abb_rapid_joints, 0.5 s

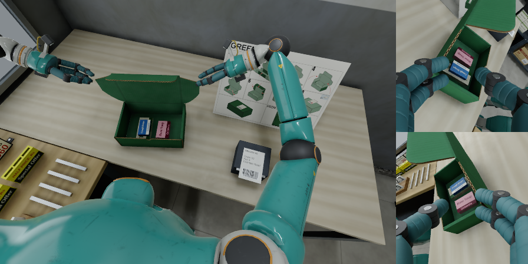R joints 63 46 -16 75 -70 92 -118, 542 -139 237, -8 85 -52, 85 -21 -48, 30, tips 0 -24 146, 12 23 147, -12 23 147. L joints 86 83 -78 83 -20 67 -145, 516 243 239, 4 -86 -52, -82 -32 47, 30, tips 0 24 145, 12 -23 147, -12 -23 147. Torso joints 462. Base. Camera 99 -154 706, 47 3 -88, 8 -100 1
T_ROB_R: MoveAbsJ [63.5,45.5,-15.7,75.1,-70.4,91.9,-117.5], vmax, fine, tool0;
T_ROB_R: g_MoveTo 30.3;
T_ROB_R: Set_thumb [0.0,-24.2,145.6];
T_ROB_R: Set_index [11.5,23.1,146.6];
T_ROB_R: Set_middle [-11.5,23.1,146.6];
T_ROB_L: MoveAbsJ [85.7,82.9,-78.1,82.7,-20.2,66.9,-144.9], vmax, fine, tool0;
T_ROB_L: g_MoveTo 29.7;
T_ROB_L: Set_thumb [0.0,23.8,145.1];
T_ROB_L: Set_index [11.5,-22.8,146.9];
T_ROB_L: Set_middle [-11.5,-23.1,146.7];
Set_torso [462.1];
Set_base [0.0,0.0,0.0];

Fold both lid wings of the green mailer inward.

T_ROB_R: MoveAbsJ [69.0,46.0,-19.9,74.3,-79.7,95.3,-145.5], vmax, fine, tool0;
T_ROB_R: g_MoveTo 30.4;
T_ROB_R: Set_thumb [0.0,-24.6,145.6];
T_ROB_R: Set_index [11.5,22.8,146.4];
T_ROB_R: Set_middle [-11.5,22.8,146.5];
T_ROB_L: MoveAbsJ [88.1,80.9,-74.9,82.3,-36.1,68.6,-164.0], vmax, fine, tool0;
T_ROB_L: Set_thumb [0.0,24.3,145.2];
T_ROB_L: Set_index [11.5,-23.1,147.0];
T_ROB_L: Set_middle [-11.5,-23.2,146.7];
Set_base [-0.1,0.0,0.0];
